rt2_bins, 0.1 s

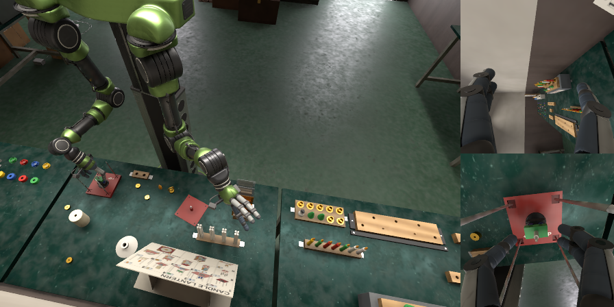R 323 -153 110, 2 -2 -100, 23 -97 2, 65, tips 0 -42 146, 12 41 147, -12 40 146. L 339 664 411, 49 86 -14, -7 -12 -99, 126, tips 0 75 145, 12 -74 147, -12 -74 147. Base. Camera 618 694 1176, -54 -21 -81, -40 92 3

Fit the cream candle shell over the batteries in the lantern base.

0 138 119 132 129 127 103 122 128 128 128 128 128 128 128 128 128 128 128 128 128 128 128 0 128 128 128 128 128 128 128 128 128 128 128 128
